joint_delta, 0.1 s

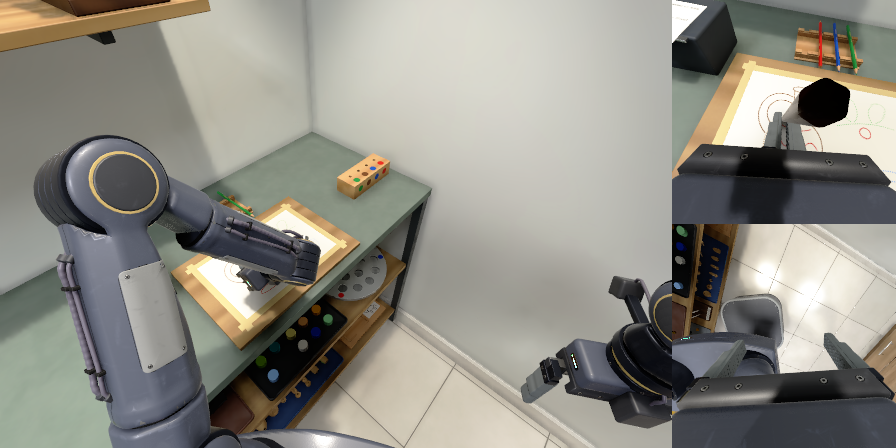R joints -16 -21 -8 126 -23 79 13, 241 -271 165, 0 0 -100, 0 -100 0, 110. L joints 0 34 11 121 -92 73 144, 448 309 40, 31 71 -63, 92 -39 1, 6. Torso joints 451. Base. Camera 51 16 627, 69 14 -71, 20 -98 0

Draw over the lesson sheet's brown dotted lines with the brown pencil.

L501496501511506498503494 B500500500
